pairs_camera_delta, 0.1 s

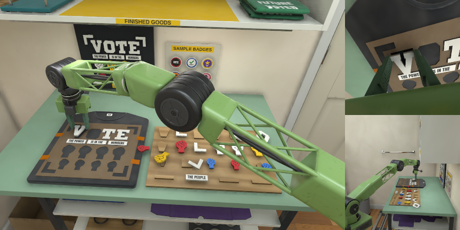R -372 50 939, -2 80 61, 100 4 -2, 49. Base. Camera 648, 2 -80 -61

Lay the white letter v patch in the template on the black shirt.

position x=+0 y=+3 z=+2 rotation rx=+0.0 ry=+0.0 rz=+0.1 grip=-1 | base forward=+0 left=+0 turn_left=+0.0
